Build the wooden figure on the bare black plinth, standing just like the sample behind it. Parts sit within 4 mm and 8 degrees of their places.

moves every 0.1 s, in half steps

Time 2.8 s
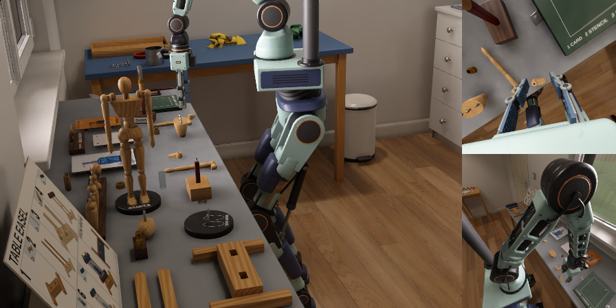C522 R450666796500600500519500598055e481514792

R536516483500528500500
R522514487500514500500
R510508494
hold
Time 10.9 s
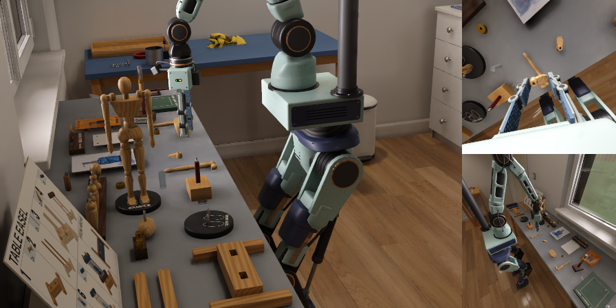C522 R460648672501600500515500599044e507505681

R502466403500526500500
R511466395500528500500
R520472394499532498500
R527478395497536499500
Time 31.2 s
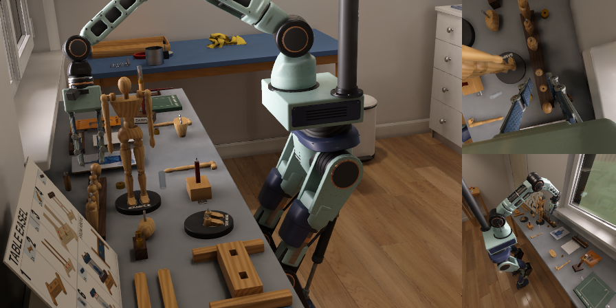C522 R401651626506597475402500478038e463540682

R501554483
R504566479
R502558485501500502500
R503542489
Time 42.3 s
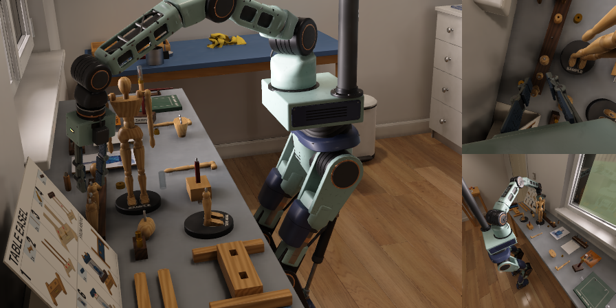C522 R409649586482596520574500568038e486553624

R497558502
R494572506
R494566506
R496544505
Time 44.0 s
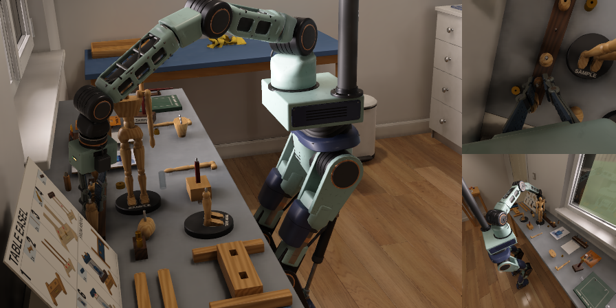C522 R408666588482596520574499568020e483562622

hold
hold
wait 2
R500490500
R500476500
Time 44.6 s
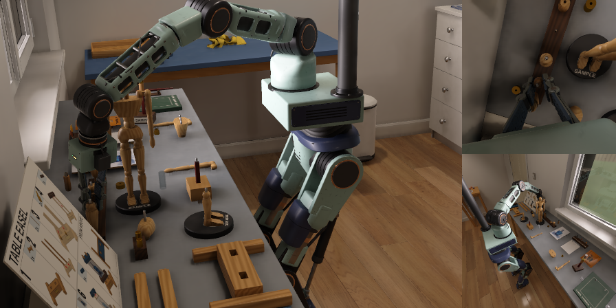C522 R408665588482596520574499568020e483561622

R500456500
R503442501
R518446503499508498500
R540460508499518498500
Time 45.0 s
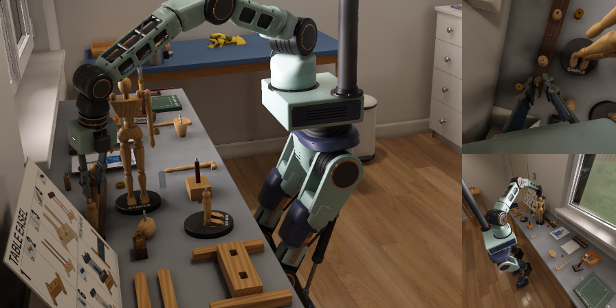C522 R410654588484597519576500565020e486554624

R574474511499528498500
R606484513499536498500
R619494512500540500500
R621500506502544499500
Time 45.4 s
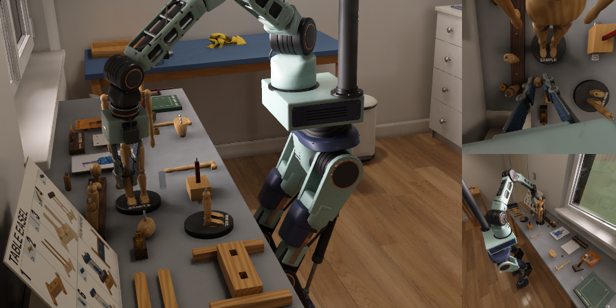C522 R433651591489597522591501541020e498540624

R620506498501548497500
R618512490502548499500
R617518485503542498500
R615520482503536498500
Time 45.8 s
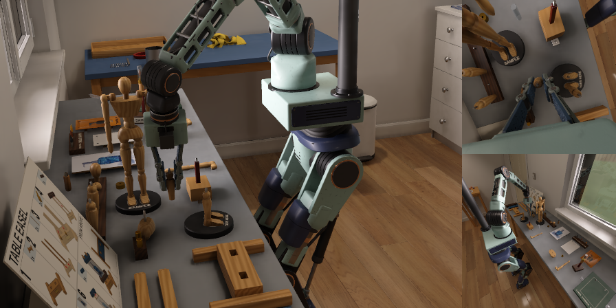C522 R459654588497597525600501509020e512535621

R604520486502528499500
R592518493502518499500
R564512498500508500500
R539506500500504500500
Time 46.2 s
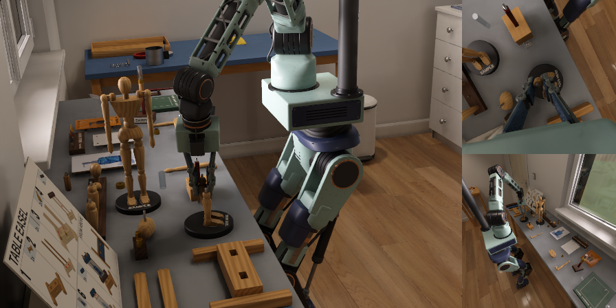C522 R476657587499597526600501498020e522533619

R518502499
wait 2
R500500500
hold
R500502500
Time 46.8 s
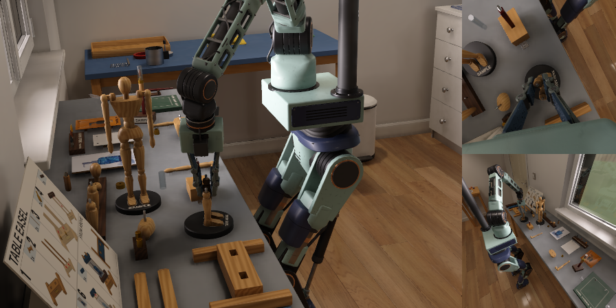C522 R478657587500597526600501497020e523533619

R499504498
R499506498
R499506498
R500508500
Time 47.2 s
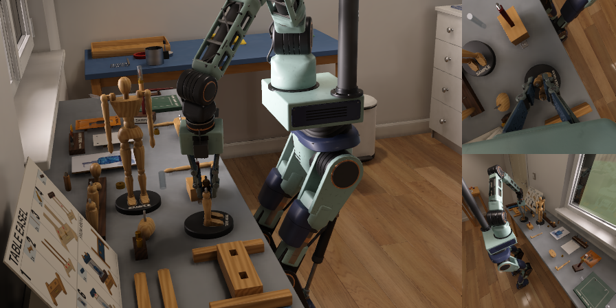C522 R477658586500597526600501497020e522534618

R500510500
R500512500
R500512500
R501510502
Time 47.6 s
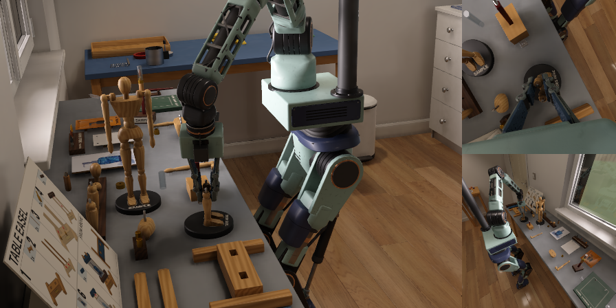C522 R477660586500597526600501497020e522535617

R501510502
R500506500
hold
R500500500
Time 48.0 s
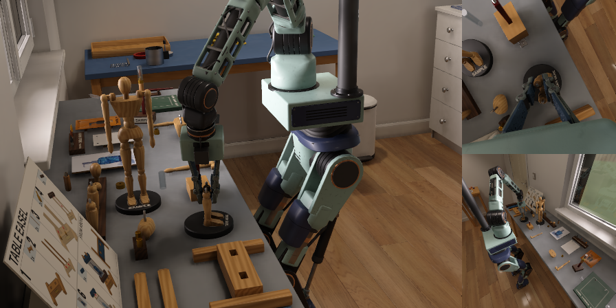C522 R477662586500597526600501497020e522536617

hold
hold
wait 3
R500500500500500500518
hold
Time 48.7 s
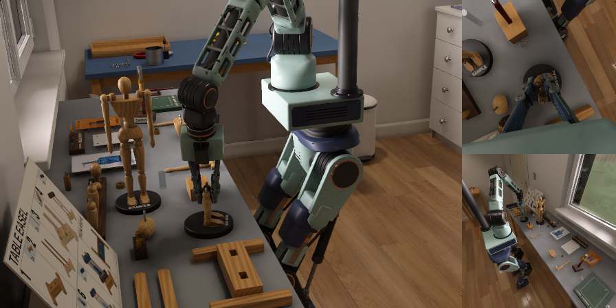C522 R478662586500597526600501497022e522536617

hold
hold
hold
hold
R499490498
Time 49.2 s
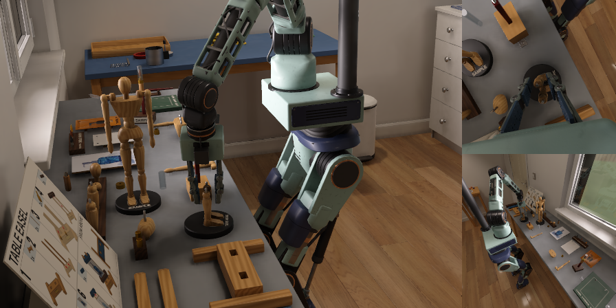C522 R478662586500597526600501497038e522536617

R501478497
R501460495
R500444493
R498432492500498500500
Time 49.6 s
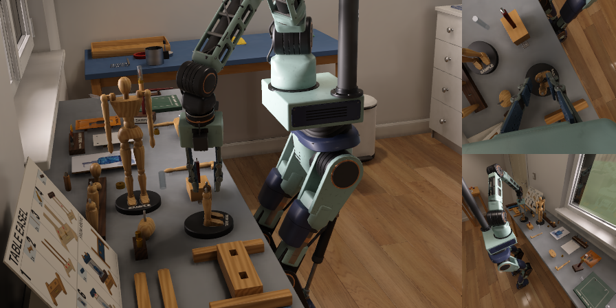C522 R477652585500597526600501497038e523532620

R490430492501496502500
R466438490503492501500
R440452490505486501500
R410472491505480501500
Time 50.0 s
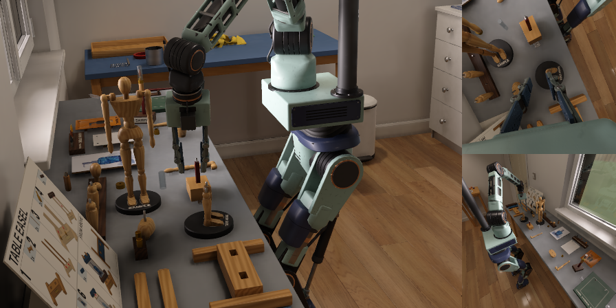C522 R468639583496596528600502506038e522529622

R393490492508478502507
R381504497508476502500
R381512500508472502500
R381518509509470504500
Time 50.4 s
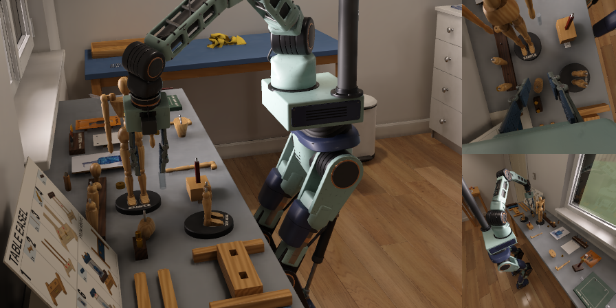C522 R442640583490594533597502525045e509540618

R385524516509470504500
R389528525511472503500
R392532535509476504500
R407532535505484501500
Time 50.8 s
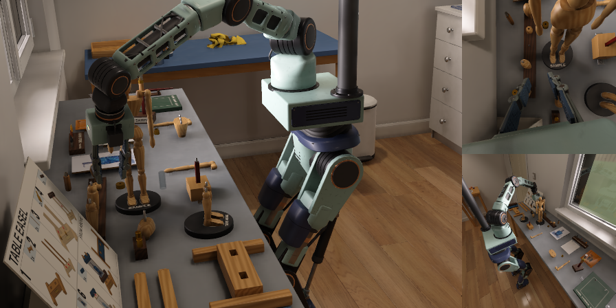C522 R418646589482591537590500543045e496553617

R426526533503490501500
R449518524501494502500
R469512514
R487506506
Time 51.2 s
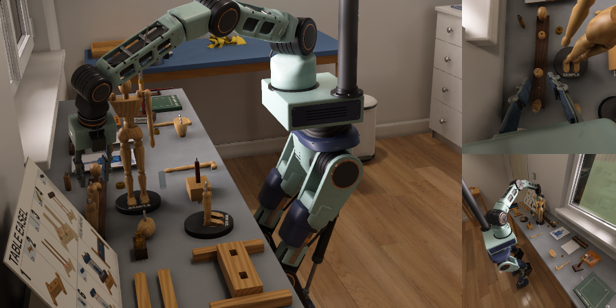C522 R409650594481591538589499546045e488560619

R496502500
hold
hold
R496524509
R492550521501500502500
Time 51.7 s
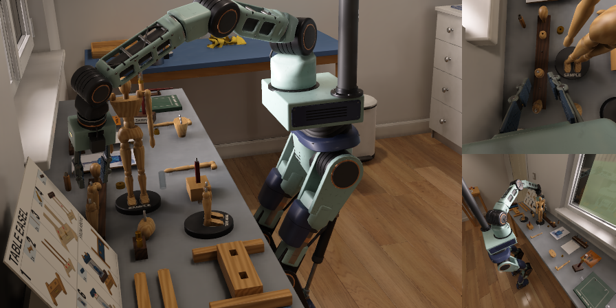C522 R408650594481591537589500546045e487561619

R488560526
R488556523
R490540515
R495520508
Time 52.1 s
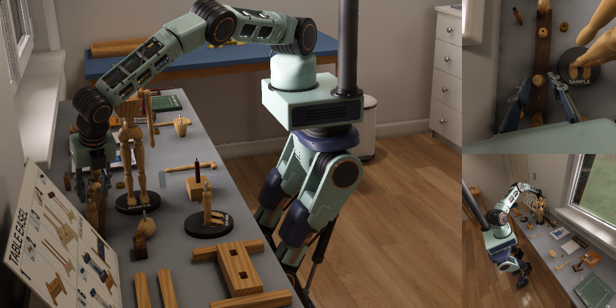C522 R406663599480590538589500546045e485565619

R499508503
R499504503
hold
R500500500
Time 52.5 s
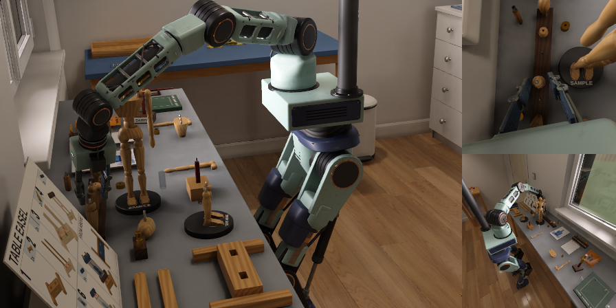C522 R405664600480590538589500546045e485566619

R500500500500500500477
hold
hold
hold
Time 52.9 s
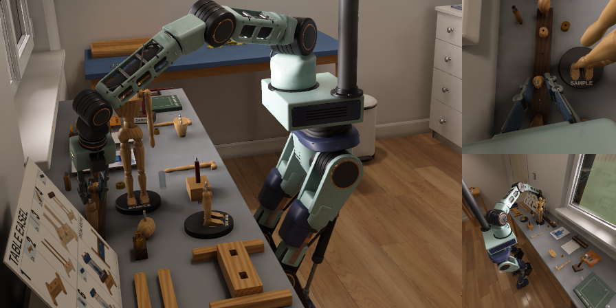C522 R405664600480590538589500546027e485566619

hold
R500500500500500500492
R500500500500500500492
hold
hold
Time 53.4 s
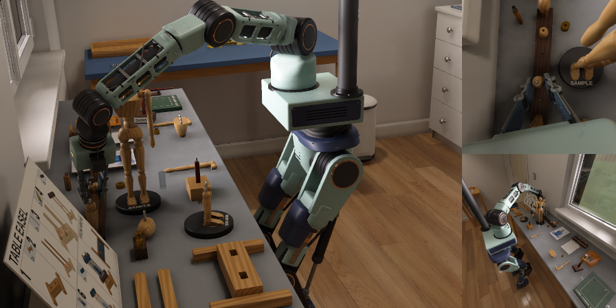C522 R405664600480590538589500546027e485566619

R500490500
R501476497
R504458491
R510448482
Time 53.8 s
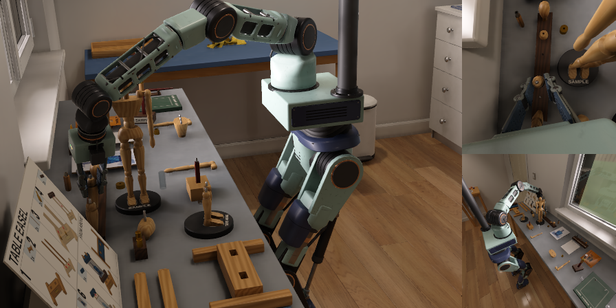C522 R406660599480590538589500546027e486563620

R527450472
R548458467
R579466457
R605472453
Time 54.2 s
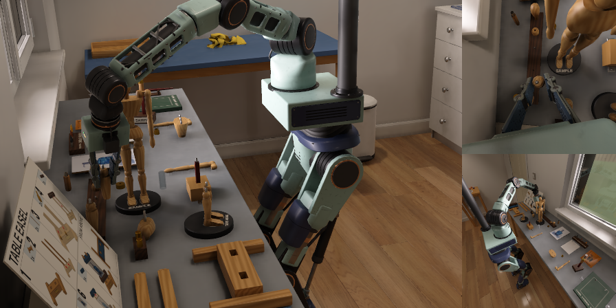C522 R419649590480590538589500546027e494555617

R620472455502498499500
R618470466
R620466479
R622464494
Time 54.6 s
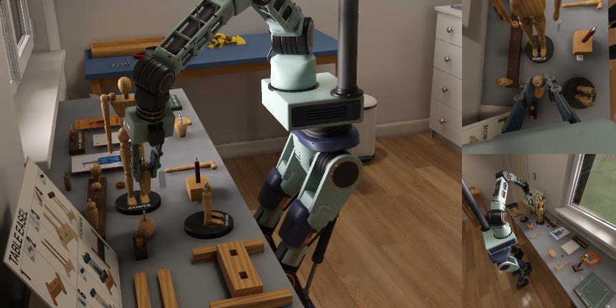C522 R442643584479590538588500547027e511543615

R622466508500500500500
R620472514
R610484513
R592496510
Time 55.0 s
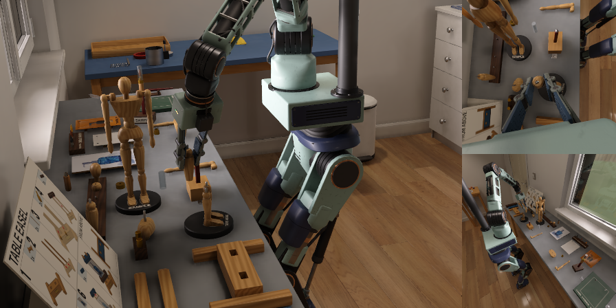C522 R471637586478590537588501548027e528530621

R564502506
R539502502
R517502501
hold
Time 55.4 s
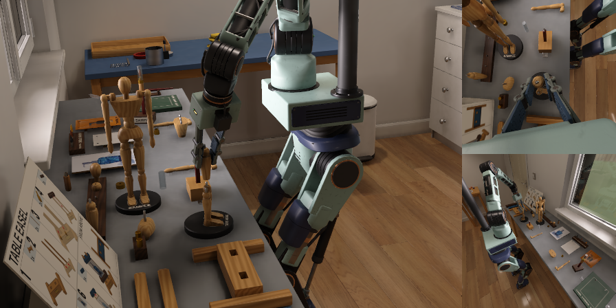C522 R478638586479590538588501547027e533527622

R500500500
hold
hold
R499502498
R499504498
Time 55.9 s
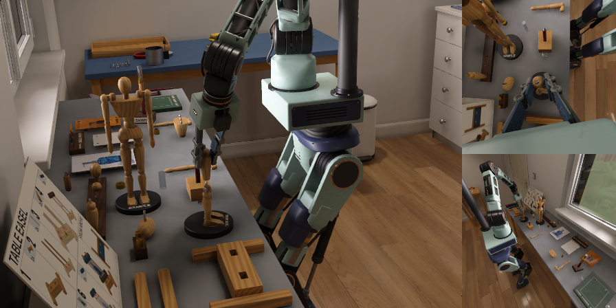C522 R478638586479590538588500547027e532527622

R499506498
R499506498
R500508500
R500510500
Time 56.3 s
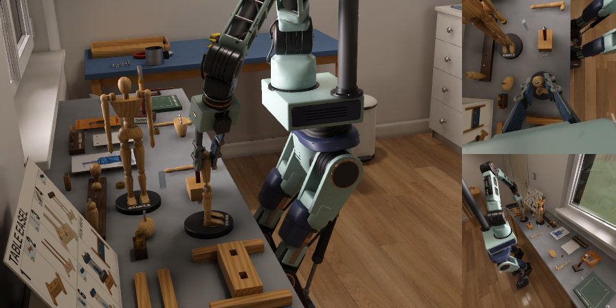C522 R478640586479590538588500547027e532528622

R500512500
R500512500
R500510500
R500510500
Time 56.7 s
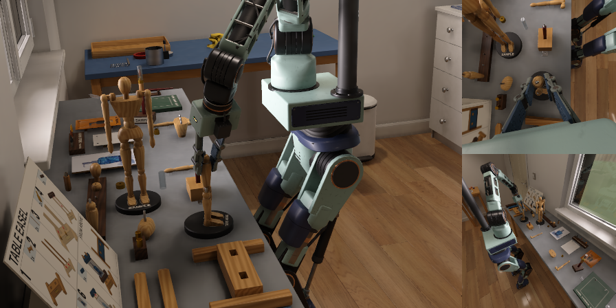C522 R478642586479590538588500547027e532529621

hold
R500500500
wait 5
R500500500500500500518
hold
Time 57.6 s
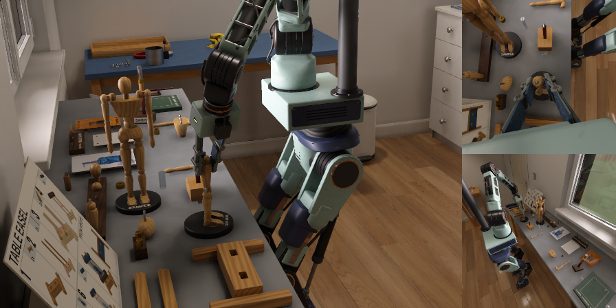C522 R478642586479590538588500547027e532529620

hold
hold
hold
hold
R501492497
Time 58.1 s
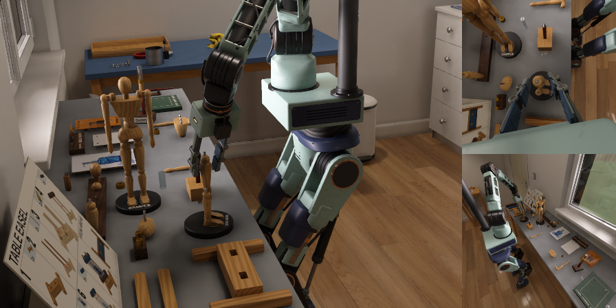C522 R478642586479590538588500547045e532529620

R502480496
R505460492
R505444490
R506432487500498500500
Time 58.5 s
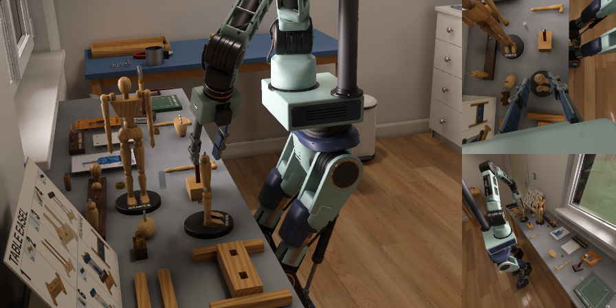C522 R479632584479590538588501548045e533527623

R502430485499494498500
R481438481500486496500
R457452479499480494500
R428476478497472490500
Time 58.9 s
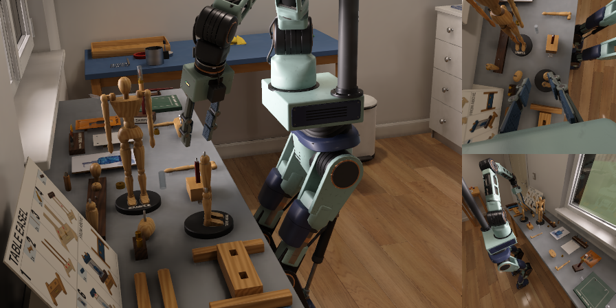C522 R473620580478592534581498558045e531523627

R408496479495466491500
R395514482495462491500
R395526484495460491500
R397536488493456492500
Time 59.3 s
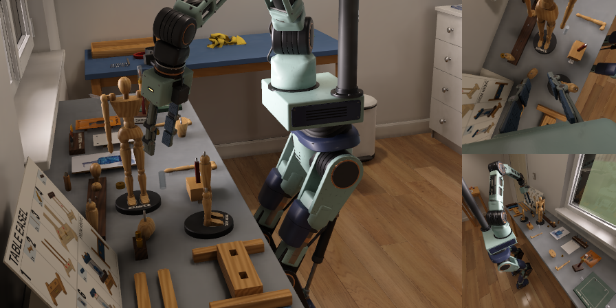C522 R450624576477594524561495579045e518527625

R403542493493454492500
R407548498494452494500
R413552499492452495500
R417556501492452498500
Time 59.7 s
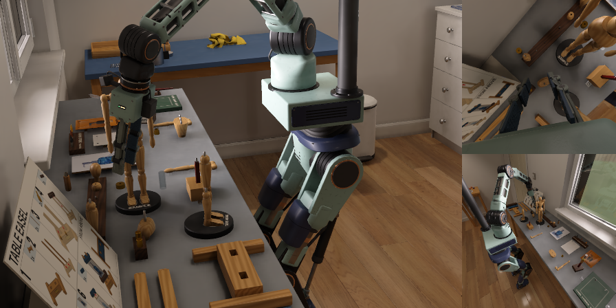C522 R433633576476596513533496594045e505532627

R416558504493454500500
R426554501496466500500
R435546497496476500500
R453530496498486501500
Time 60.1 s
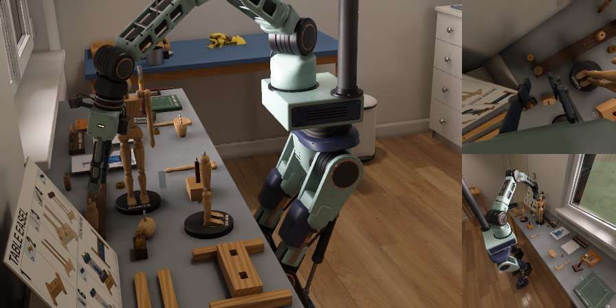C522 R416645576475597503507499600045e492540629

R470518497498494501500
R487508498
hold
hold
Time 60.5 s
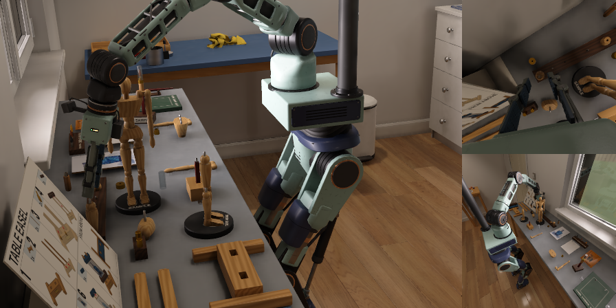C522 R412647576475597501504500600045e489543629

hold
hold
R497532499
R494562501
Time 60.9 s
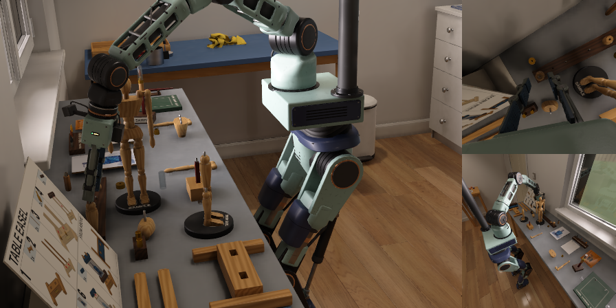C522 R412652576475597502504499600045e488544628

R491576501
R491566501
R493544500
R496522500
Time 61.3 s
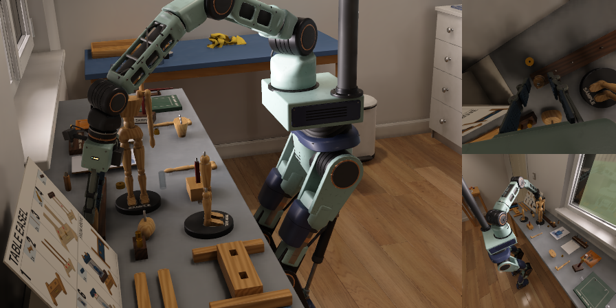C522 R410663576475597502504499600045e485552626

R500508500
R500506500
hold
hold
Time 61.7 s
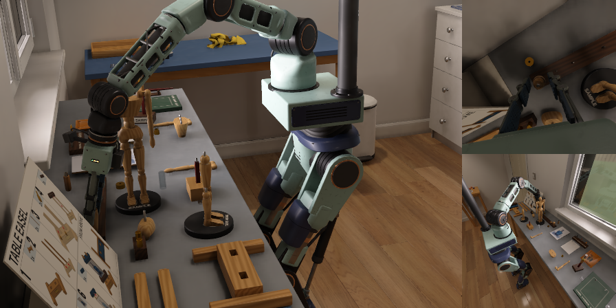C522 R410665576474597502504500600045e485553625

R500498500500500500477
hold
hold
hold
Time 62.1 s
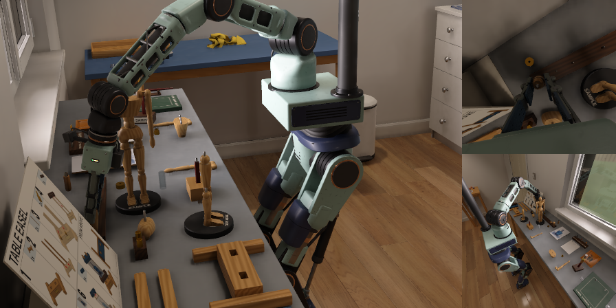C522 R410665576474597502504499600027e485553625

hold
hold
R501500502500500500492
hold
R500500500
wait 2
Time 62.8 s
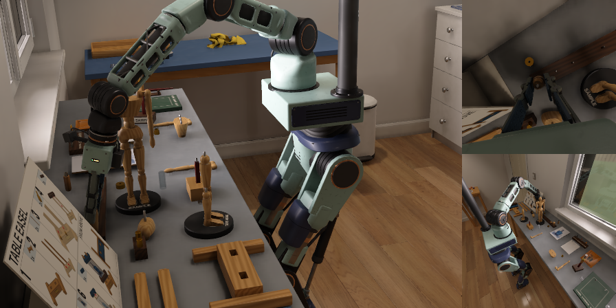C522 R410665576474597502504500600026e485553625

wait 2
R500492500
R500480500
R500460500
R500448500500498500500
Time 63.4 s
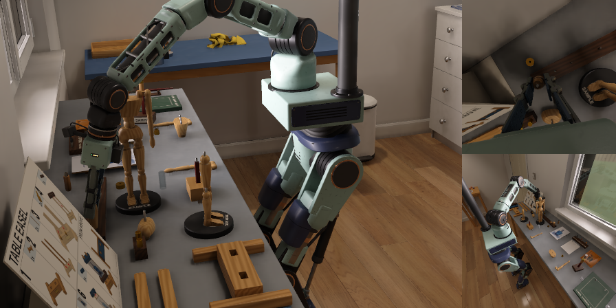C522 R410660576474597501504500600026e486550626

R507444500502490499500
R518448503502478496500
R540450504503462493500
R562456507502450492500
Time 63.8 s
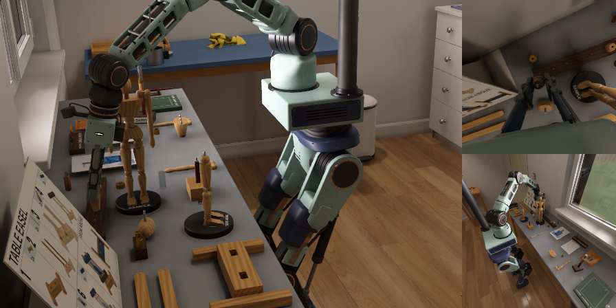C522 R413650576476597499492499600026e488541631

R579460506502442492500
R582464509503442493500
R583468506501442495500
R585470505500440493500
